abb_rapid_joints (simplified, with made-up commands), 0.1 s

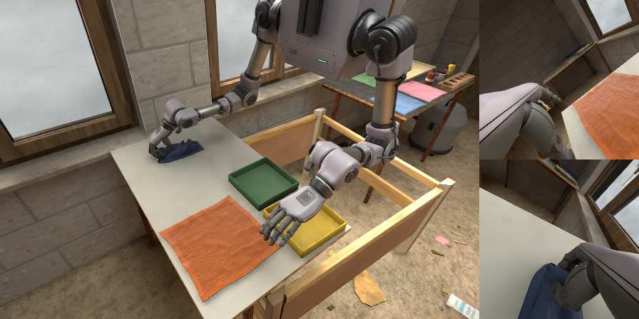R joints 5 13 88 0 -64 25, 492 -390 16, -9 4 -100, 91 -39 -10, 14, tips 16 40 119, 22 66 124, 5 72 124, -13 76 122, -34 76 110. L joints -12 11 126 12 -58 0, 459 284 158, 31 -5 -95, -94 12 -31, 96, tips 15 12 123, 26 -105 124, 5 -106 125, -16 -106 122, -40 -102 103. Torso joints 469. Base. Camera 827 564 759, -49 -61 -63, -78 63 0
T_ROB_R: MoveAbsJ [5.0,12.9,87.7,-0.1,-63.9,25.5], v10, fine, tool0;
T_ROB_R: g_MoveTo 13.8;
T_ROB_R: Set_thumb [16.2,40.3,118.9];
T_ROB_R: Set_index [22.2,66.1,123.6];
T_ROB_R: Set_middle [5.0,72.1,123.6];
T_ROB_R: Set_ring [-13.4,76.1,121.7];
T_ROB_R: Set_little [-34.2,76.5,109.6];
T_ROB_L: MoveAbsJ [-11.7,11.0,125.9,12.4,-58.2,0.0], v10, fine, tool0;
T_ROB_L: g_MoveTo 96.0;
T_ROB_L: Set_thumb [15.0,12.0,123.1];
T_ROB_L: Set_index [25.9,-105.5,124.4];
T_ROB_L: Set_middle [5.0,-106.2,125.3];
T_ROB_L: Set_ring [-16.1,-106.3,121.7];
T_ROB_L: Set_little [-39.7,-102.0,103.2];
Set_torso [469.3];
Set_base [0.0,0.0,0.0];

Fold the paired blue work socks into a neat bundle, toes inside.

T_ROB_R: MoveAbsJ [4.3,12.8,88.2,-0.3,-63.8,25.7], v30, fine, tool0;
T_ROB_R: g_MoveTo 0.0;
T_ROB_R: Set_thumb [18.5,57.9,111.3];
T_ROB_R: Set_index [21.5,51.9,120.1];
T_ROB_R: Set_middle [5.0,60.8,121.6];
T_ROB_R: Set_ring [-12.4,65.9,121.7];
T_ROB_R: Set_little [-32.2,66.8,109.6];
T_ROB_L: MoveAbsJ [-11.8,11.1,126.0,12.4,-58.3,0.1], v10, fine, tool0;
T_ROB_L: Set_thumb [15.0,11.9,123.1];
T_ROB_L: Set_index [25.9,-105.4,124.4];
Set_base [0.0,0.2,0.0];
